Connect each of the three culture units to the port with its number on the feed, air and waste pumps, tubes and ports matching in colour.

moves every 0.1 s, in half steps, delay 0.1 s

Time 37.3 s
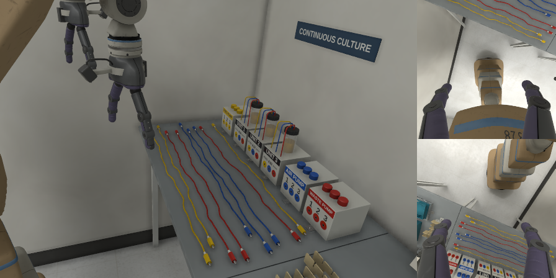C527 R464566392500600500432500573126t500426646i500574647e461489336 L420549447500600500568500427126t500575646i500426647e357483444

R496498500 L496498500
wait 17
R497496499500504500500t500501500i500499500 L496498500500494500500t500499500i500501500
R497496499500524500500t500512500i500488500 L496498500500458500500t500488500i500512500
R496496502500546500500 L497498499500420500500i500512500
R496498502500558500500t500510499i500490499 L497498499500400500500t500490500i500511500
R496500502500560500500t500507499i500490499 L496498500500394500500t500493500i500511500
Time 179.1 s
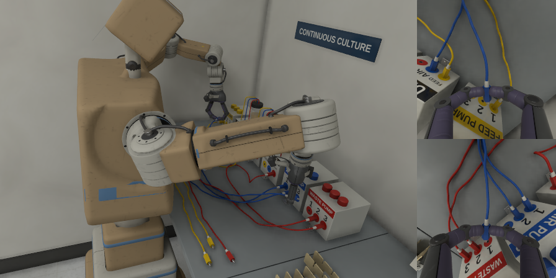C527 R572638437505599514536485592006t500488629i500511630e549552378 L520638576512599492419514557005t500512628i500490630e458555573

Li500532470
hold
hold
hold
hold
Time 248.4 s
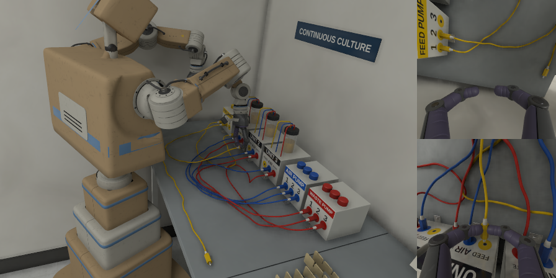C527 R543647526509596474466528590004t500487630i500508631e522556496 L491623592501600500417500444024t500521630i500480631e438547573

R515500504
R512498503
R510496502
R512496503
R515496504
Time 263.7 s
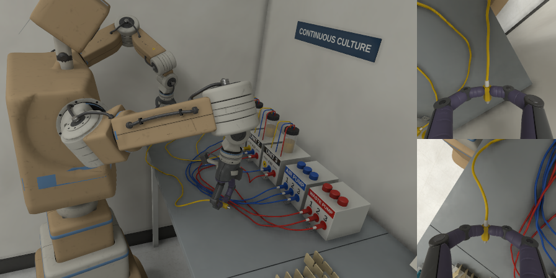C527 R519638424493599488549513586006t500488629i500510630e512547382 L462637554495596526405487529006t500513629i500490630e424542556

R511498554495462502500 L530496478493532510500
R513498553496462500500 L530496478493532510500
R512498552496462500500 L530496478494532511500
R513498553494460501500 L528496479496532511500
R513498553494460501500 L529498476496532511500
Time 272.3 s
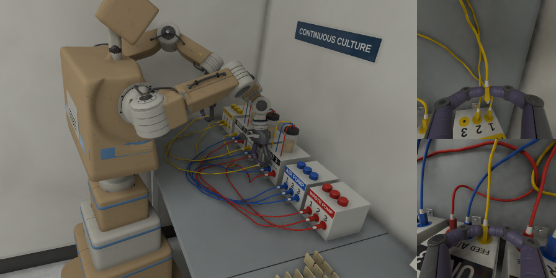C527 R559649497510596474466528590010t500485629i500511630e522560473 L504637575486596524451472583007t500513629i500490630e462547563

Rt500491501
Rt500497501i500506501
Rt500501500i500504500
hold
R496496500t500502500 L496498502
R492482501t500501501i500504501 L490500516
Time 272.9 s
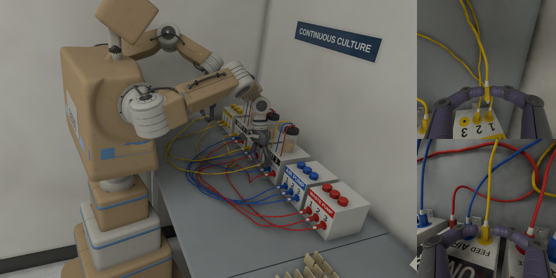C527 R559649497510596474466527590023t500479630i500518630e522560473 L504637575486596524451472583007t500513629i500490630e462547563

R486466504 L482500537e494510536
R477450502i500502501 L471502561e488508551
R465444496i500499500 L465504577
R459454488 L468504569
R462470484 L474502554
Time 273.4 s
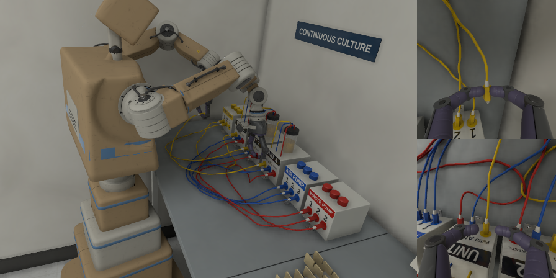C527 R554639497510596475466527590025t500480631i500521631e521553471 L499638589486596524451473583007t500513629i500490630e459547573

R476486487i500499500 L486500526
L493498510
hold
hold
hold
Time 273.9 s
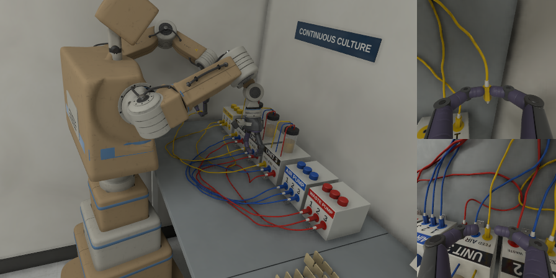C527 R551637496510596474466528590024t500480631i500520631e523548467 L497638594486596524451472583007t500513629i500490630e456546578

Lt500491495i500517488
hold
L499496498
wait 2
L497498497
hold
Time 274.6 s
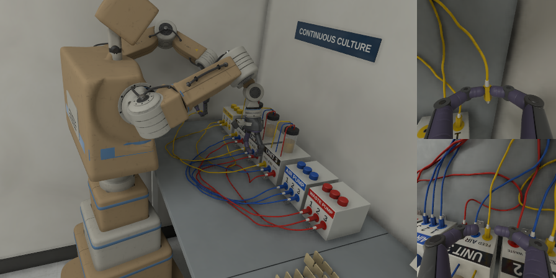C527 R551637496510596474466528590024t500480631i500520631e523548467 L497638594486596524451472583007t500513629i500490630e457546578

B500500499
B502497489
B505492471
B508486454
B509484446
B509485448
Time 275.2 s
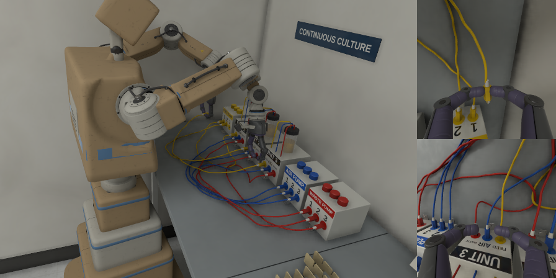C527 R554636485508596473473528592024t500480631i500520631e524548459 L507638587488596524457473586007t500513629i500490630e466547574

R495496498 B507489460
B504494479
hold
hold
hold
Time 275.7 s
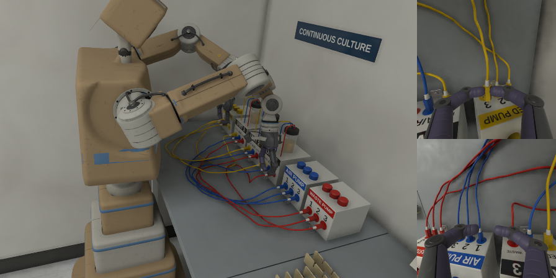C527 R559637467505596473483527595024t500480631i500520631e526548445 L524638574491596526467472590007t500513629i500490630e481546566

hold
hold
hold
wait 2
L500508500
L502522499
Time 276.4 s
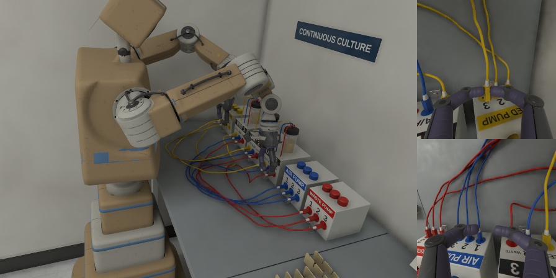C527 R558637468505596473483528595024t500480631i500520631e526548445 L524638574491596526467472590007t500513629i500490630e481546566

L504538500
L505542502e516548497
L510534502
L513522505
L516508506
